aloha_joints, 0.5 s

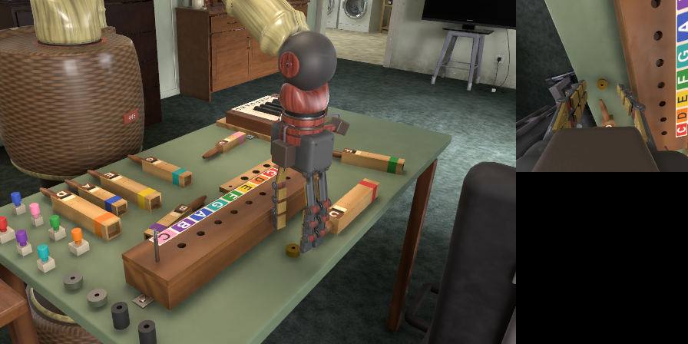R joints 25 65 17 39 0 58 95, 770 -338 56, 1 0 -100, -87 50 -1, 65. Torso joints 265. Base. Camera 925 -950 468, -31 84 -44, 93 36 3
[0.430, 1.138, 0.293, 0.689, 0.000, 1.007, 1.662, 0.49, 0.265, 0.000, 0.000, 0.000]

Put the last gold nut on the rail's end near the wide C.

[0.430, 1.197, 0.289, 0.658, 0.000, 0.981, 1.662, 0.25, 0.265, 0.000, 0.000, 0.000]
